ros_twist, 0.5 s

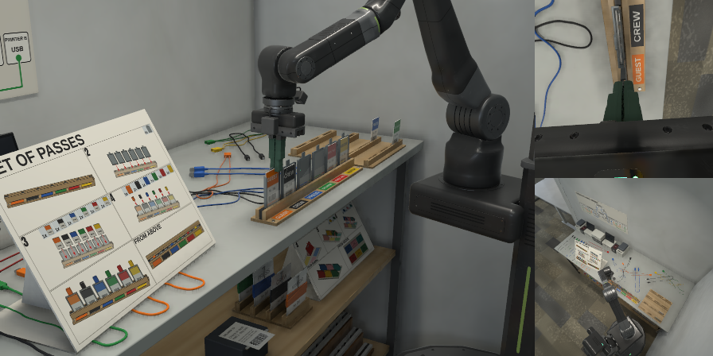R 234 552 1013, -1 5 -100, -96 -27 0, 1. Base. Camera -723 1481 1413, 69 -65 -31, -69 -73 0

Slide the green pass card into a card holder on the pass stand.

twist: {linear: {x: 0.000, y: 0.000, z: 0.000}, angular: {x: 0.00, y: 0.00, z: 0.00}}
gripper: {position: 0.028}
cmd_vel: {linear: {x: 0.000, y: 0.000}, angular: {z: 0.000}}
